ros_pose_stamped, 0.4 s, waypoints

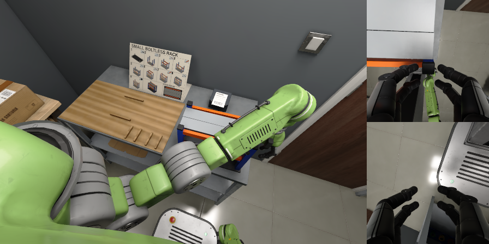R 158 -221 516, -1 -21 -98, -31 93 -19, 40, tips 18 -28 147, 18 28 147, -18 28 147, -18 -28 147. L 432 -142 1079, -3 -1 -100, 5 -100 1, 38, tips 18 27 146, 18 -27 147, -18 -23 146, -18 23 146. Base. Head 20 55. Camera 100 23 1626, 54 20 -82, 34 -94 0
right_pose: {position: {x: 0.1576, y: -0.2207, z: 0.5160}, orientation: {x: 0.157, y: -0.982, z: 0.101, w: 0.021}}
right_gripper: {position: 0.0397}
right_thumb: {thumb_x: 0.0184, thumb_y: -0.0279, thumb_z: 0.1467}
right_index: {index_x: 0.0184, index_y: 0.0278, index_z: 0.1469}
right_middle: {middle_x: -0.0184, middle_y: 0.0278, middle_z: 0.1469}
right_ring: {ring_x: -0.0184, ring_y: -0.0278, ring_z: 0.1469}
left_pose: {position: {x: 0.4317, y: -0.1419, z: 1.0790}, orientation: {x: 1.000, y: 0.024, z: -0.016, w: 0.003}}
left_gripper: {position: 0.0377}
left_thumb: {thumb_x: 0.0183, thumb_y: 0.0267, thumb_z: 0.1464}
left_index: {index_x: 0.0184, index_y: -0.0270, index_z: 0.1466}
left_middle: {middle_x: -0.0184, middle_y: -0.0233, middle_z: 0.1461}
left_ring: {ring_x: -0.0184, ring_y: 0.0232, ring_z: 0.1464}
base: {forward: 0.0000, left: 0.0000, turn_left: 0.000}
head: {pan: 0.348, tilt: 0.958}

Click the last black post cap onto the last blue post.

right_pose: {position: {x: 0.1575, y: -0.2207, z: 0.5160}, orientation: {x: 0.157, y: -0.982, z: 0.101, w: 0.021}}
right_gripper: {position: 0.0398}
right_thumb: {thumb_x: 0.0184, thumb_y: -0.0282, thumb_z: 0.1472}
right_index: {index_x: 0.0184, index_y: 0.0281, index_z: 0.1470}
right_middle: {middle_x: -0.0184, middle_y: 0.0281, middle_z: 0.1470}
right_ring: {ring_x: -0.0184, ring_y: -0.0281, ring_z: 0.1470}
left_pose: {position: {x: 0.4307, y: -0.1430, z: 1.1199}, orientation: {x: 1.000, y: 0.024, z: -0.016, w: 0.003}}
left_gripper: {position: 0.0369}
left_thumb: {thumb_x: 0.0183, thumb_y: 0.0278, thumb_z: 0.1462}
left_index: {index_x: 0.0184, index_y: -0.0283, index_z: 0.1465}
left_middle: {middle_x: -0.0184, middle_y: -0.0279, middle_z: 0.1461}
left_ring: {ring_x: -0.0184, ring_y: 0.0279, ring_z: 0.1464}
base: {forward: 0.0000, left: -0.0001, turn_left: 0.000}
